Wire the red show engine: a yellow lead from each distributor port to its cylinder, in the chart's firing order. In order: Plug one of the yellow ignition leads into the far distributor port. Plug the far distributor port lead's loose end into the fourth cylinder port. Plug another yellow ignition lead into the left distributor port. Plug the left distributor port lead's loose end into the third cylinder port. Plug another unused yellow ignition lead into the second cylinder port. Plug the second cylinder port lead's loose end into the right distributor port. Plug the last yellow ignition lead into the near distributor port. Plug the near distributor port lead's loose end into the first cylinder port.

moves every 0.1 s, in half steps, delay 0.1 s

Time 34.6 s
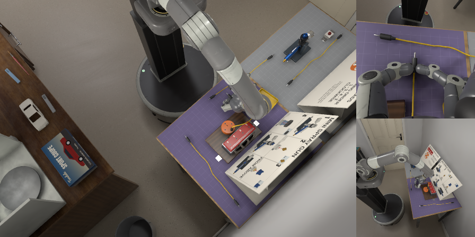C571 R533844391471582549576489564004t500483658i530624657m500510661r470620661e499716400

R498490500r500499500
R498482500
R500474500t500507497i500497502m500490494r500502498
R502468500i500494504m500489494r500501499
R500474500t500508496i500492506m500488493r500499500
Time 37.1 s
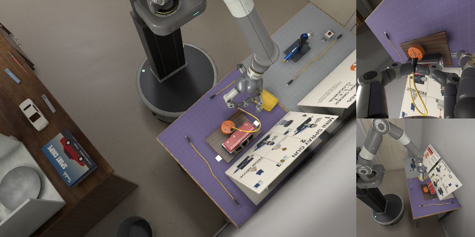C571 R535806364469584456590541516003t500483658i530597675m500510661r470596675e505677440

R503506447456508481500
R500506443460510479500
R496506444463510476500i500499501r500499501
R489510439465512474500
R482512432467514471500
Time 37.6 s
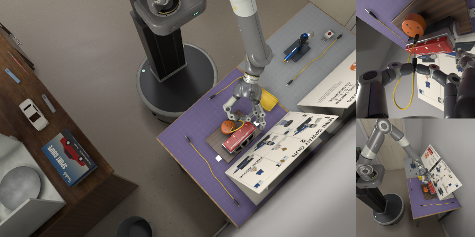C571 R536806350477568431596526494003t500483659i530596676m500510661r470595675e515681445

R475512429473512474500
R470512434482510481500
R468510447490506490500
R475508462495500497500
R486504480t500516490i500499500m500475483
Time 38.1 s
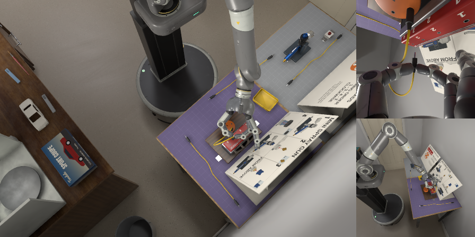C571 R530809332482556419598501478003t500483659i530595676m500510661r470594676e520689439

Rt500513492i500497501m500480487r500498501
Rt500509495i500496501m500485492r500496502
Ri500498500m500486492r500498501
Ri500501500r500500499
Rr500502499
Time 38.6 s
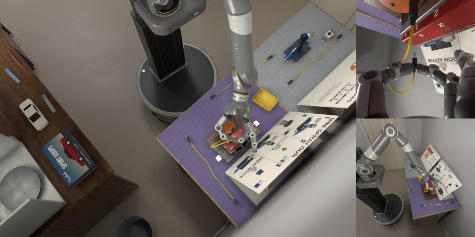C571 R528809329482555418598500479003t500483659i530591677m500510661r470592678e520690438

R498506500
R498518500
R500524500502500500500i500501499r500501500
R502520500
R500516500
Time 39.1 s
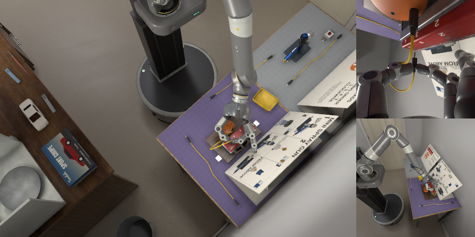C571 R528813329482555419598500479003t500483659i530594677m500510661r470594677e521692436

R500514500
R500514500
R500514502
R500514502t500511494m500483490
R500512502t500512493m500481488
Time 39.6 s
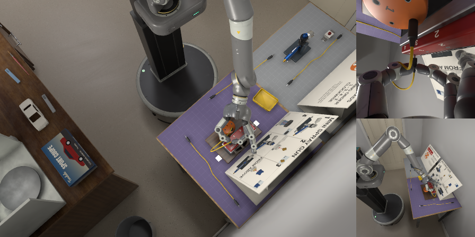C571 R528817329482555419598500479003t500483659i530594676m500510661r470595677e523695435

Rt500514492m500479486
Rt500515491m500476484
Rt500517490m500474482
Rt500517489i500501500m500474481r500500499
R500504500t500512492i500508496m500481487r500508496
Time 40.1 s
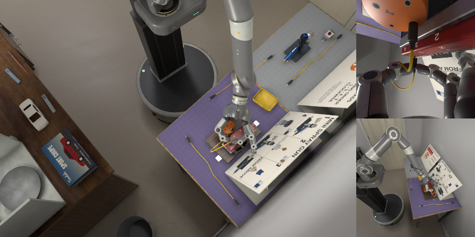C571 R528817329482555418598500479003t500483659i530594676m500510661r470595677e523695435

R500502500t500503497i500517491m500496495r500519489
Rt500496499i500525484m500507498r500522487
R500500500t500495500m500509499r500516489
R500496498t500495500i500513490m500510500r500513490
R499492494t500498500i500507494m500505501r500509493
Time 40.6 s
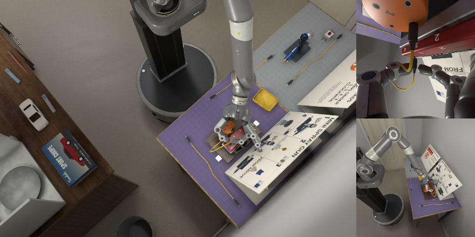C571 R528817329482555419598500479013t500480658i530620661m500516660r470617663e523695434

R496492490i500504497m500501501
R496494487
Rm500499500
hold
hold
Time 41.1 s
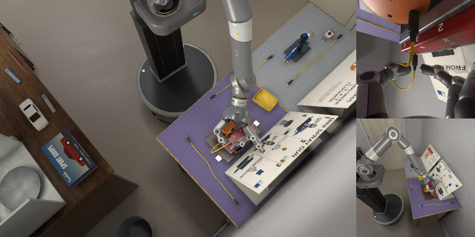C571 R527816326482555419598500479017t500479658i530625657m500519660r470625657e522695434

Rt500504500m500495500
Rt500505500
Rm500495500
Rt500504500m500495500
Rt500503500m500495500
Rt500501500m500495500
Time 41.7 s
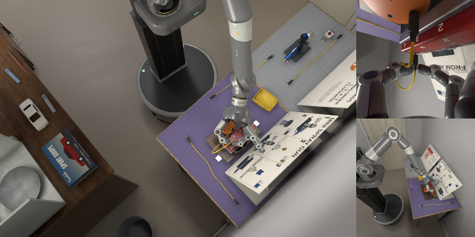C571 R527816326482555419598500479005t500484658i530625657m500512660r470625657e522695434

Rt500502499m500496498
Rt500507496i500496503m500488493r500497503
Rt500513493i500493506m500480487r500493506
Rt500514491i500493506m500478485r500491508
Rt500514492i500492506r500492506
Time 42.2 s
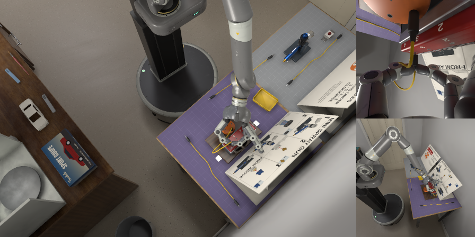C571 R527816326482555419598500479000t500486657i530620661m500509660r470620661e522695434

Ri500492506r500492506
Ri500492506r500494505
Ri500492505m500478486
R500502500i500492505r500499500
R500506500r500498501
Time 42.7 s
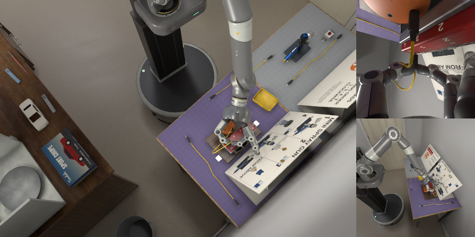C571 R527816326482555419598500479000t500486657i530607670m500509660r470609670e522695434

R500510500t500514492i500494503m500477485r500495503
R500514500t500515491m500476484r500494503
R500518500i500495502
R500522500i500495502r500496502
R502522500i500495502r500495502
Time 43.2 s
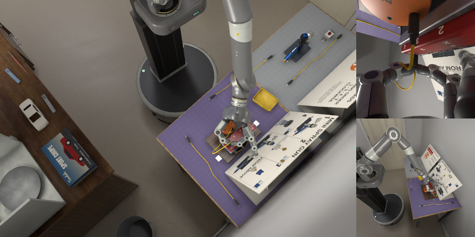C571 R527817326482555418598500479000t500486657i530599674m500509659r470602673e522696433

R502518502
Rr500496502
R502510502r500497501
R502506502500500500500
R500504500
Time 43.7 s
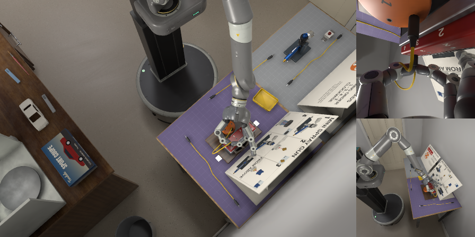C571 R527817326482555419598500479000t500486657i530595676m500509659r470595676e522696433

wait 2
Rt500513492i500502499m500479486r500503499
R502504500t500503497i500513493m500493494r500513493
Rt500492501i500525485m500509499r500524486
Rt500488503i500521487m500514501r500521487
Rt500488503i500515489m500515502r500515489
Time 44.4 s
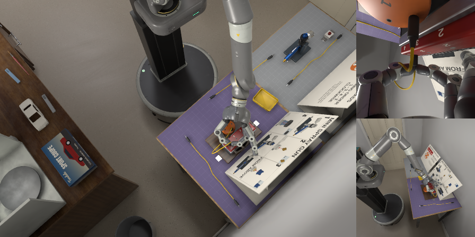C571 R527817326482555418598500479003t500484657i530608669m500510658r470607670e522696433

R500500500t500491500i500508493m500509501r500509492
Rt500497499m500503500r500506495
Rt500500499
hold
hold
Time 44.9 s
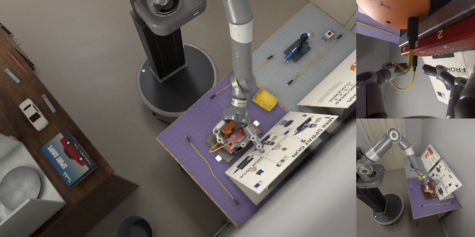C571 R527818326482555418598500479027t500473658i530624657m500524660r470625657e523696433

hold
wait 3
R502494510
R504484524
R509466541500498500500
R512450557498494500500
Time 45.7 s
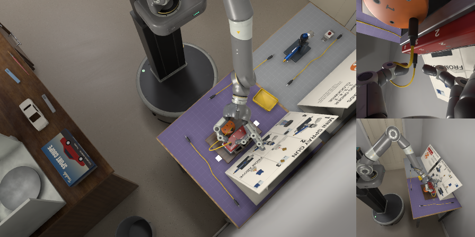C571 R528815330483555418598500479026t500474658i530625657m500524660r470625657e522694435

R511432563492486503500
R507412562489478506500
R501398555488472510500
R495392541488470514500
R491394530489470518500
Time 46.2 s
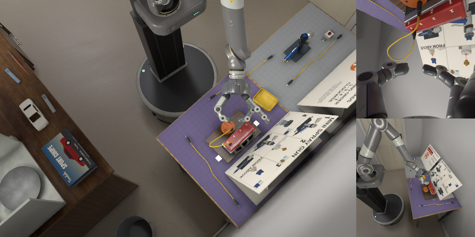C571 R530792346497548412600505499026t500474658i530625657m500524660r470625657e512676451

R489400520490470522500
R491404518491472528500
R491406518493474530500
R491412520497476531500
R492424524500478533500
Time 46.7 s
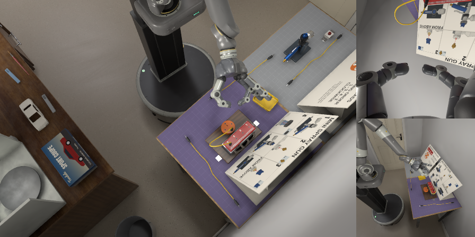C571 R528764352511542410592529525026t500474658i530625657m500524660r470625657e487661465

R495436531502480532500
R498462547504480536500
R498492559507478539500
R497532553510478543500
R495562540514480546500
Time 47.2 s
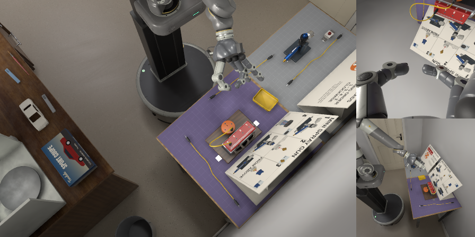C571 R526754365514550415569557545026t500474658i530625657m500524660r470625657e463656475

R493578530519478549500
R490580524521478551500
R489580520523478551500
R491578518525478550500
R493574517529478548500
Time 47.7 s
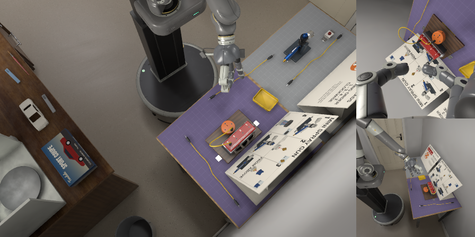C571 R524776373502569427524570567026t500474658i530625657m500524660r470625657e473657472

R493568517528478546500
R491568516530478543500
R491574518532478543500e558526449
R493576517534478545500e561532441
R489582518539476548500e570544435
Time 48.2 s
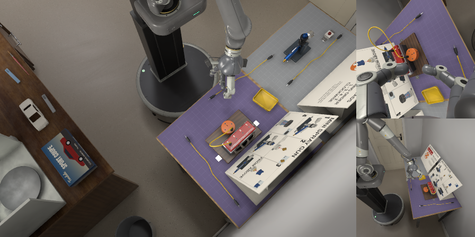C571 R521797378482583447480550584026t500474658i530625657m500524660r470625657e490662463

R490592524541472550500e574556426
R487600529543472549500e566568413
R480606534545474547500e564580412
R476598537538480534500e557574433
R476582539522488519500
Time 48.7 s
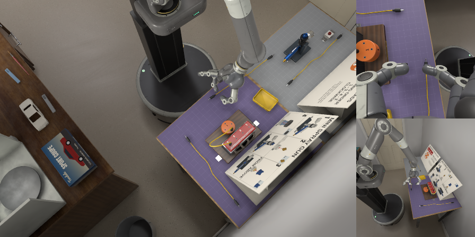C571 R516824387452583473447497585026t500474658i530625657m500524660r470625657e510679442

R478562536507494507500
R481542530
R487524517
hold
hold
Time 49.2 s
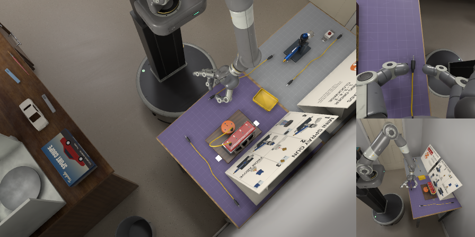C571 R511837394448582476444489582026t500474658i530625657m500524660r470625657e519689437

R500500500502500500500
hold
hold
R502512500
R502526502
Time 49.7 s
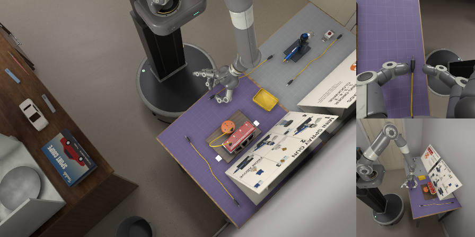C571 R511837394449582476444488582026t500474658i530625657m500524660r470625657e519689437

R500530500
R500526500
R500518500
R500512500
R500506500
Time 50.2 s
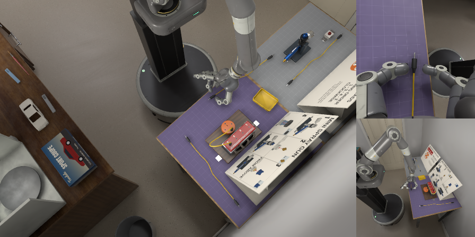C571 R511844394448582476444488582026t500474658i530625657m500524660r470625657e522694435

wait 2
Rt500504501m500495501
hold
Rm500495500
Rt500503500m500494499
Rt500503500m500494499
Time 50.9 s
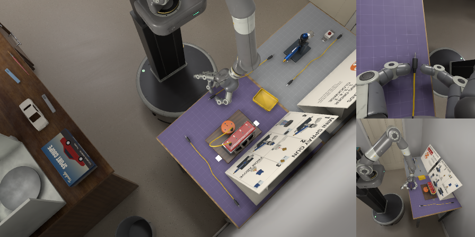C571 R511844394449583476444489582019t500477657i530625657m500520661r470625657e522695435

Rm500495500
Rt500503500m500495500
Rt500503500m500495500
Rt500504501m500495500
Rt500504501m500495500
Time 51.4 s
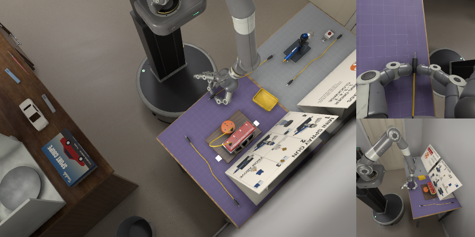C571 R511844394449583476444489582008t500481657i530625657m500512660r470625657e522695434

Rt500501500m500496498
Rt500502498i500496504m500494496r500497502
R498502500t500504497i500494505m500491495r500496504
R498496500t500505497i500493506r500495504
R498490500t500506498m500491495r500493506
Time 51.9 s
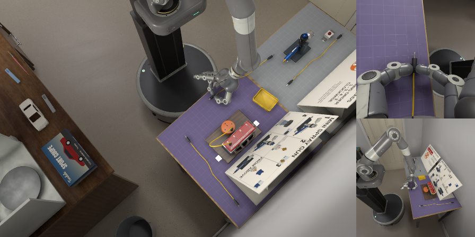C571 R511844394449582476444489582004t500482658i530622660m500510660r470622659e522695435

R500482500t500506497i500494504m500490494
R500474500t500507497i500493505m500489494r500493505
R500468500i500492505r500494504
R500474500t500508496i500492505m500488493r500493505
R500488500500500500500i500492505m500487492r500492505
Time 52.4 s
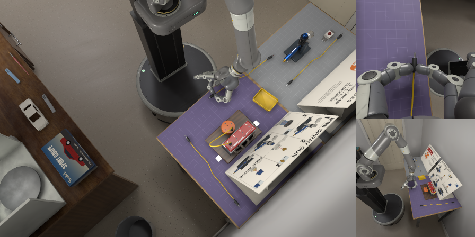C571 R511839394449583476444488582004t500483658i530612667m500510661r470612667e519690436

Ri500492505r500492505
Ri500492505
Ri500492504r500494503
R491494495
R476486488r500496502
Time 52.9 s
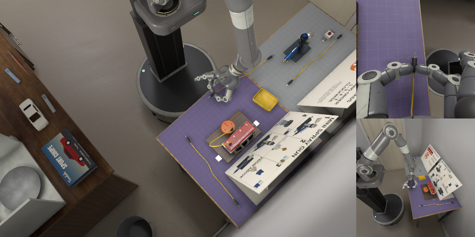C571 R511837394449583476444488582004t500483658i530599674m500510661r470603673e518689437

R457476477497506492500i500497501r500495502
R442466468493516481500
R433460463491524471500
R433460463488530464500t500509495m500486491r500498501
R439460462485536460500t500508495m500487492
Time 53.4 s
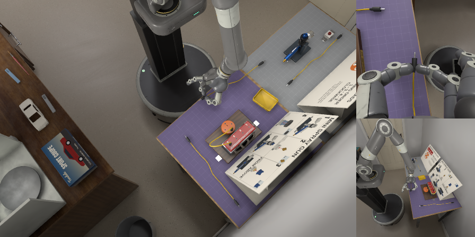C571 R501831388455586477450497586004t500483658i530595676m500510661r470596676e505679436

R447458463485536458500t500509495m500485491
R457458461484536456500t500511494m500482489
R468458459484536456500t500513493m500480487
R484460456485536458500t500514491m500478485
R499462458485536458500t500515491i500501500m500477484
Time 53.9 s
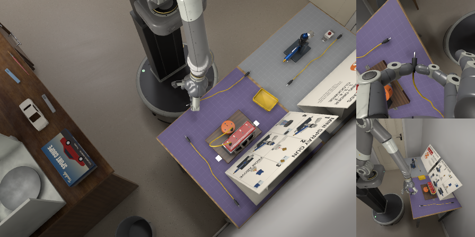C571 R486819376487596473491525596004t500483658i530594676m500510661r470595676e480667441

R513464461485536458500t500516490m500475483r500501499
R529470467483534458500m500475482
R543480476482534456500t500517489m500474481
R554488484484536456500
R559496492484536456500e500506488
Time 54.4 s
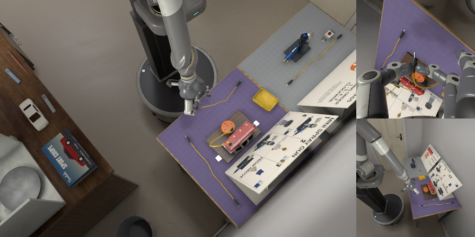C571 R492810366513590458537534586003t500483658i530595676m500510661r470595676e467663444

R565502499484534456500i500499500r500499501
R567506502484534456500
R572508504482534456500
R577510499483534458500
R580514494485534458500
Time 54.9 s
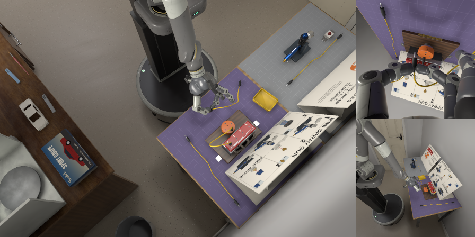C571 R510809364530573438576522562003t500483658i530594676m500510661r470595676e471666438

R578520484485532462500
R570528471487524472500
R555530466493514481500
R535526467496506490500e519540458
R516518477
